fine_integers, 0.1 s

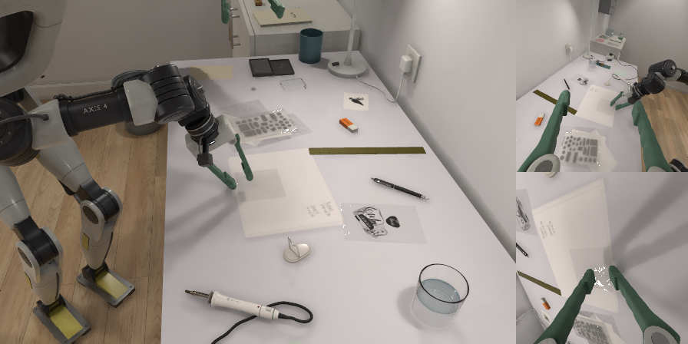R 599 214 34, 28 34 -90, -58 -68 -44, 28. L 467 441 326, 76 -50 -41, -53 -85 4, 124. Camera 1121 -404 708, -47 62 -63, 80 60 0
59933,21357,3445,-25401,9351,-2110,2846,46738,44119,32607,23082,-6280,14701,12400

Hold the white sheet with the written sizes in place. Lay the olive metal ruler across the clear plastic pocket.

59263,20499,5943,-24489,9011,-2502,2846,46716,44055,32669,23085,-6278,14736,12400
